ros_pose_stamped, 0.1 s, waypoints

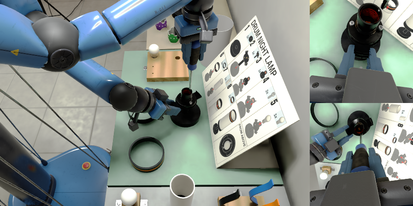R 604 86 1089, 0 2 -100, 95 31 1, 29. L 550 69 881, 61 36 -70, 51 -86 -1, 28. Base. Camera 525 -444 1554, -4 62 -78, 100 1 -5
right_pose: {position: {x: 0.6038, y: 0.0855, z: 1.0894}, orientation: {x: -0.586, y: -0.810, z: -0.010, w: 0.004}}
right_gripper: {position: 0.0295}
left_pose: {position: {x: 0.5500, y: 0.0694, z: 0.8814}, orientation: {x: -0.891, y: -0.241, z: -0.370, w: 0.103}}
left_gripper: {position: 0.0276}
base: {forward: 0.0000, left: 0.0000, turn_left: 0.000}

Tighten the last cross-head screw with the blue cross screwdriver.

right_pose: {position: {x: 0.6095, y: 0.0772, z: 1.0858}, orientation: {x: -0.267, y: -0.964, z: -0.007, w: 0.008}}
right_gripper: {position: 0.0211}
left_pose: {position: {x: 0.5495, y: 0.0689, z: 0.8815}, orientation: {x: -0.892, y: -0.241, z: -0.370, w: 0.098}}
left_gripper: {position: 0.0000}
base: {forward: -0.0004, left: 0.0005, turn_left: 0.000}
